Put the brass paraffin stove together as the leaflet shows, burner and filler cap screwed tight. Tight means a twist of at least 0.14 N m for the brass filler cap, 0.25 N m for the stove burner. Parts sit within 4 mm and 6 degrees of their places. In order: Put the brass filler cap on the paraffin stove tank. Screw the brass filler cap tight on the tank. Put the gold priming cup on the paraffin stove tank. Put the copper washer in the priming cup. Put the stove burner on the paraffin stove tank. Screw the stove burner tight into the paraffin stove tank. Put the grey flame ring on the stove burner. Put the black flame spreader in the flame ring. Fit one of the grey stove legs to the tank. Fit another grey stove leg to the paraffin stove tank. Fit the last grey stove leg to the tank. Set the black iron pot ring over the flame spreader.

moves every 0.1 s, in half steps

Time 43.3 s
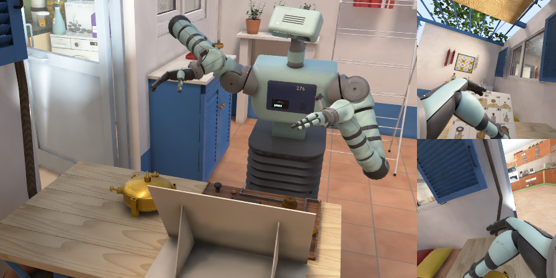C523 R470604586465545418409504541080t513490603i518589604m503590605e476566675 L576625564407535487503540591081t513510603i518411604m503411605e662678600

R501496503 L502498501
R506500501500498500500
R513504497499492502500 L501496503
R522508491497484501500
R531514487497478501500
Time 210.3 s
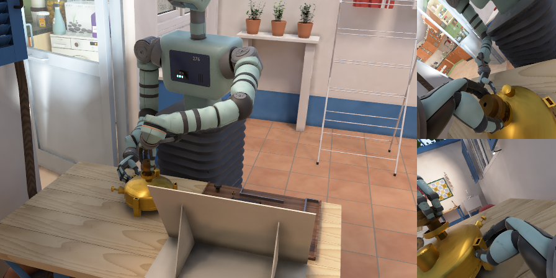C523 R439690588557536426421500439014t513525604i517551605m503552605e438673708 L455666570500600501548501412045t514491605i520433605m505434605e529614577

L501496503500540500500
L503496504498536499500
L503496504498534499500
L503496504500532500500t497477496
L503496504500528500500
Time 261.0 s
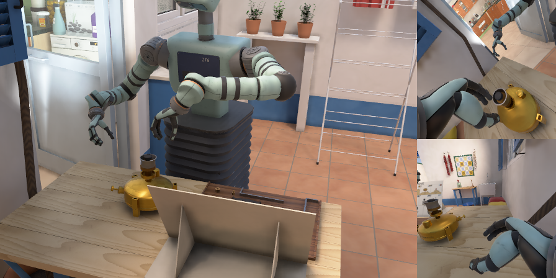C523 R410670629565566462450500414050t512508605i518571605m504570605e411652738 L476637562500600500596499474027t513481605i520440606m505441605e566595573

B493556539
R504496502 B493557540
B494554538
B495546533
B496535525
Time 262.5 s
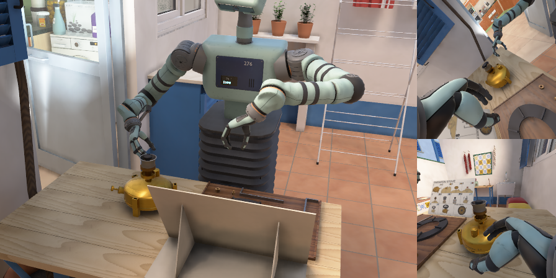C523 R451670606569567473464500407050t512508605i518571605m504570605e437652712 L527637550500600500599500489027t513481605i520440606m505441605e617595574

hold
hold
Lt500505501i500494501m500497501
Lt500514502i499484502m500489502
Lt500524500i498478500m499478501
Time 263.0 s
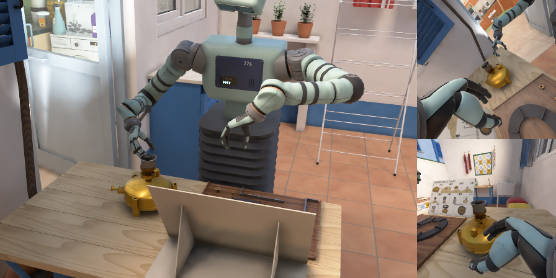C523 R451670606569567473464500407050t512508605i518571605m504570605e437652712 L527637550500600500599500489045t513489606i520430608m505434607e617595574

Lt500524497i498480498m498477500
Lt500517497i499485497m498480499
hold
Lm500495499
hold
L505500503t500493501i499506501m500504499
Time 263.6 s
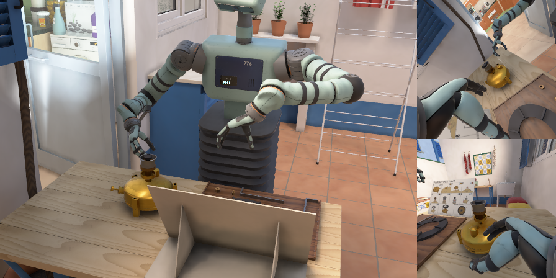C523 R451670606569567473464500407050t512508605i518571605m504570605e437652712 L527637550500600500599500489081t513510603i518411604m504411606e617595574

L515506505t500487501i499511501m500509499
L530518508499502502500t500485501i500513501m500511500
L547532512501504503500t500488500i500511500m500512500
L564544514501506503500t500489500i500511500m500512500
L577552516500506504500t500487500i500511500m500512500
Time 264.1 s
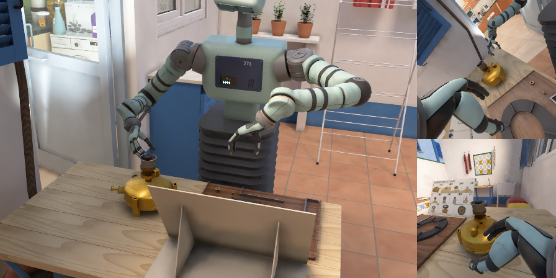C523 R451670606569567473464500407050t512508605i518571605m504570605e437652712 L537645552499600500599501486053t513492605i518428606m504426605e626600578

L581556518500506504500t500487500i500511500m500512500
L580558520499506502500t500489500i500512500m500512500
L580558520500506500500t500491500i500511500m500512500
L580560520500506500500t500497500i500506500m500505500
L580558520497506501500t500497500i500504500m500505500
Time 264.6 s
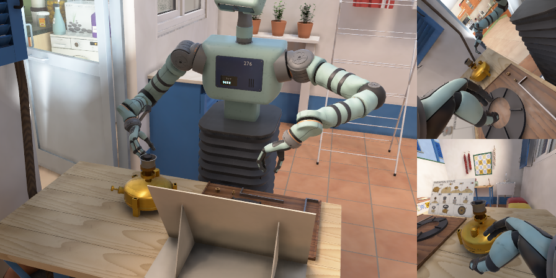C523 R451670606569567473464500407050t512508605i518571605m504570605e437652712 L559661556496600499598504481021t513478605i518444606m504443605e642606590

L580558520496506498500t500497499i500504499m500501500
L580558520496506498500t500500499i500501500
L580560520496506498500t500499500m500501500
L576558518496506498500i500499500e528502534
L572552518496506496500
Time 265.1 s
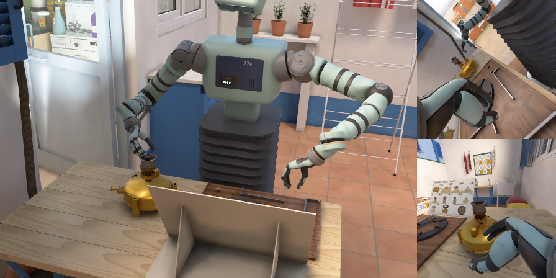C523 R451670606569567473464500407050t512508605i518571605m504570605e437652712 L581678561496600496597503475018t513476604i518446606m504445605e653609601

L564544516496504496500m500501500
L543532512497504496500
L527518509
L513506504
hold
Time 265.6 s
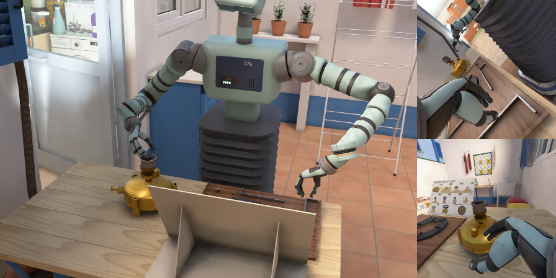C523 R451670606569567473464500407050t512508605i518571605m504570605e437652712 L592686563498600494596500472017t513475605i518446605m504446605e656610606

L499498502
hold
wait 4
L499508502
L497522501
L497532501
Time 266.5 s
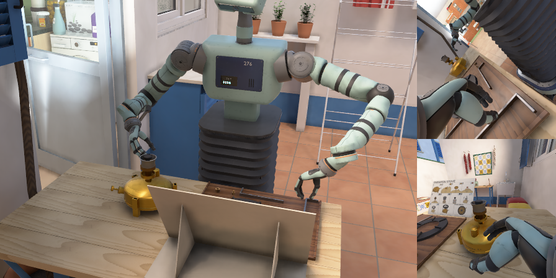C523 R451670606569567473464500407050t512508605i518571605m504570605e437652712 L591689563498600494596500472017t513475605i518446605m504446605e655612605

L499536502
L499530502
L499520502
L499512502
L501506503
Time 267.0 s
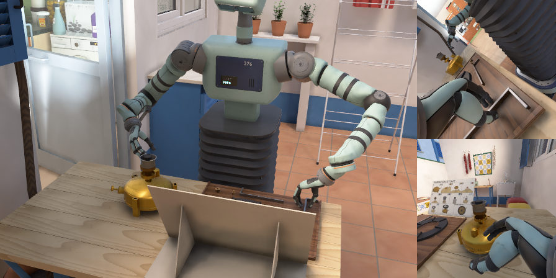C523 R451670606569567473464500407050t512508605i518571605m504570605e437652712 L591697563498600494596500472017t513475605i518446605m504446605e653617605

L501502503
hold
hold
Rt500503500i500497500m500497500 Lt500497500i500503500m500503500
Rt500505500i500495500m500495500 Lt500495500i500505500m500505500
Rt500505500i500495500m500495500 Lt500495500i500505500m500505500
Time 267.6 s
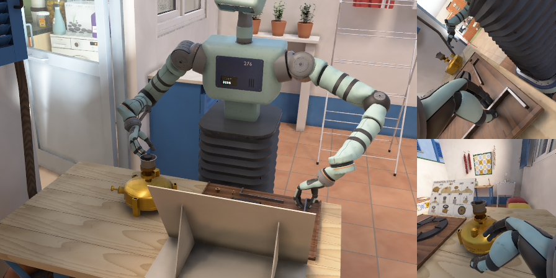C523 R451670606569567473464500407044t513511605i518567605m504567605e437652712 L591697563498600494596500472011t513472605i518449605m504449605e653617605

Rt500505500i500495500m500495500 Lt500495500i500505500m500505500
Rt500504500i500495500m500495500 Lt500495500i500505500m500505500
Rt500504500i500495500m500496500 Lt500495500i500505500m500505500
Rt500504500i500497500m500497500 Li500506500m500506500
Rt500504500i500498500 Lt500496499i500503499m500501499
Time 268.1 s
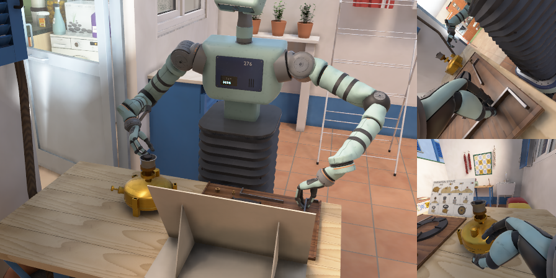C523 R451670606569567473464500407031t513517605i518561605m504561605e437652712 L591697563498600494596500472002t513469605i518455606m504455607e653617605

Rt500502500 Lt501492497i499504498m500502498
Lt501488495i499505497
R502496501 Lt501489496m500503498
R504492497497496501500 L499490502t501489496i500508497m500505498
R508488493496490503500 L499482502t501490497
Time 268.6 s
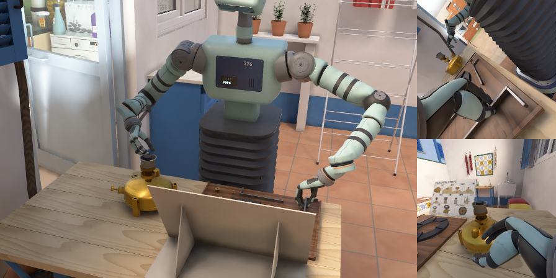C523 R452669605570567474466499406029t513518605i518560605m504561605e436652711 L591697563498600494596500472001t513467604i518454605m503454605e654617605

R516482486495482506500 L497464501
R522474478491476509500 L496446500500496500500
R527470473488472510500 L487438498504490497500
R529468472487468509500 L479438498504484496500
R528466471487468509500 L469448496507476495500
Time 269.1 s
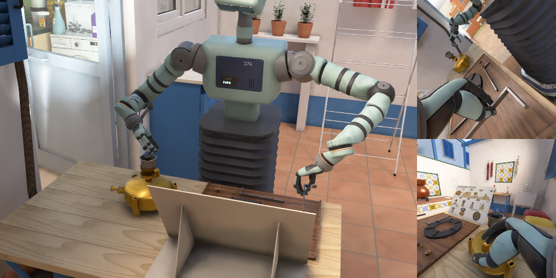C523 R458663598569571485491488401029t513518605i518560605m504561605e430651701 L588683563501600496598498482001t513468605i518455605m503454606e655609604

R529466470488468510500 L461458494508470493500
R529466470488468512500 L458462495508466493500
R530464470486470511500e489496437 L458462495510466494500
R531464473487470509500e493496434 L458462495511466492500
R529466472488468510500e491490433 L458464495509466491500
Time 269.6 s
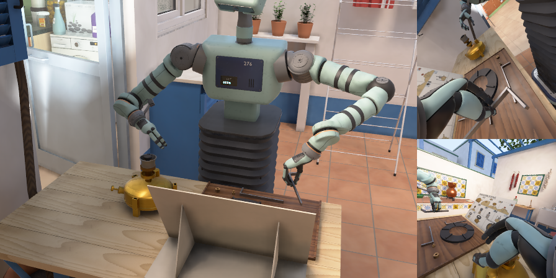C523 R467654590564577496522477405029t513518605i518560605m504561605e425649684 L576673561509599507599490513001t513468605i518455605m503454606e652603599

R530466470488468510500 L459464493508466493500
R530466470488468510500 L459464493508466493500
R529466472488470510500 L460466496509468496500
R531464473486470511500 L462464495507468499500
R532464471486468511500 L464464496504466504500
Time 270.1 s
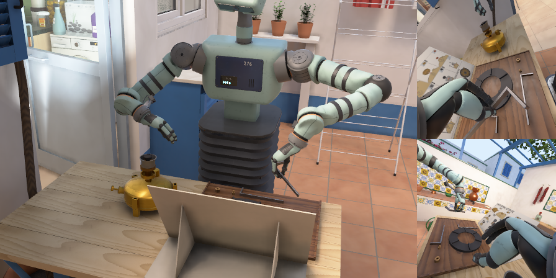C523 R474646581555583506552470420029t513518605i518560605m504561605e423644665 L565664559510598517589484542001t513468605i518455605m503454606e646600592

R532466471488468510500 L464466496504466511500e487486487
R533468470488470510500 L466468496503468513500e491490491
R533468470488470510500 L466466496502468514500
R532468471488470510500 L468468497501468516500
R532470471486470511500 L468468497501468516500
